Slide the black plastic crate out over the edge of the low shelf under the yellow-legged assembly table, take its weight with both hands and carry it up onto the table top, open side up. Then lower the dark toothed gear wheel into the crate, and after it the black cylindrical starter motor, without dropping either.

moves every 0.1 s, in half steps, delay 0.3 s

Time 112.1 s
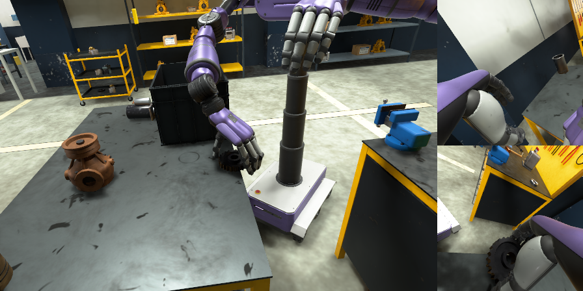C530 R504653478486599505591515461150t526494718i536670720m507671719r478670713l452670686e490531595 L553550453471592474536535586089t527476718i537360719m507360720r478359713l452355692e702524469

R512492516
hold
hold
hold
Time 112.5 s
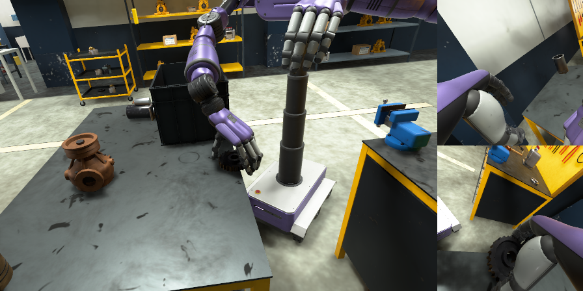C530 R504653479486599505591515461150t526494718i536670720m507671719r478671713l452670686e489531595 L553550453471592474536535586089t527476718i537360719m507360720r478359713l452355692e702524469

Rt500503500i500497500m500496500r500496500l500496502
Rt500504500i500496500m500495500r500495500l500495502
Rt500504500i500496500m500495500r500495500l500495502
Rt500504500i500496500m500495500r500495500l500495502
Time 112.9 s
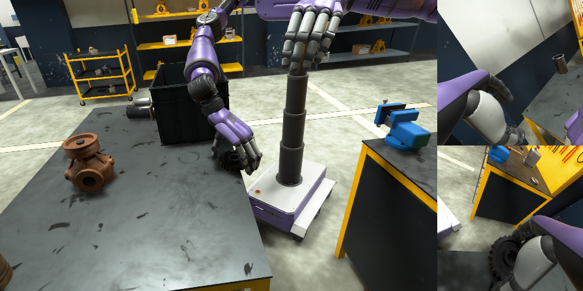C530 R504653479486599505591515461150t526494718i536670720m507670719r478671713l452670686e488531596 L553550453471592474536535586089t527476718i537360719m507360720r478359713l452355692e702524469

Rt500504500i500496500m500495500r500495500l499494502
Ri500501500m500499500r500495500l499494502
Rt500503500m500501500r500495500l499495501
Rt500503500r500495500l499499499
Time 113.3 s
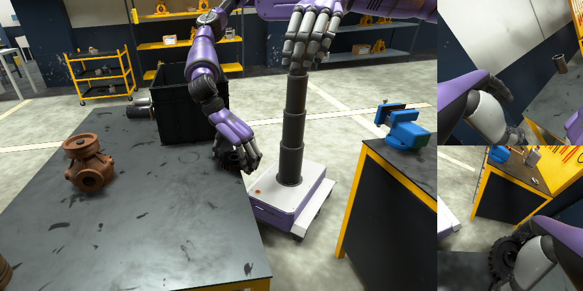C530 R504653479486599505591515461137t526501718i536664720m507664719r478663713l452658690e488531596 L553550453471592474536535586089t527476718i537360719m507360720r478359713l452355692e702524469

Rt500503500r500495500l499502498
Rt500503500r500495500l499505498
Rt500503500r500495500l499506497
Rt500503500r500495500
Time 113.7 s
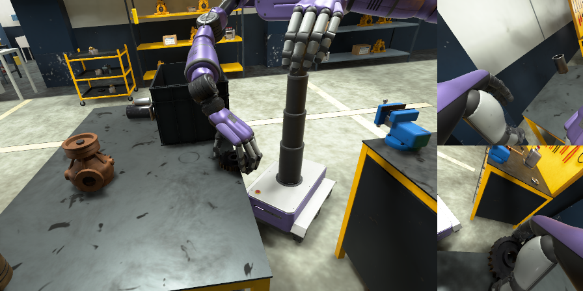C530 R504653479486599505591515461135t527504718i536666720m507665719r478657713l453646694e488531596 L553550453471592474536535586089t527476718i537360719m507360720r478359713l452355692e702524469

Rt500499500r500507500l498514496
Rt500509500i500495500m500497500l498517495
Rt500520500i500490501m500494500
Rt501528500i500486502m500492500r500501500
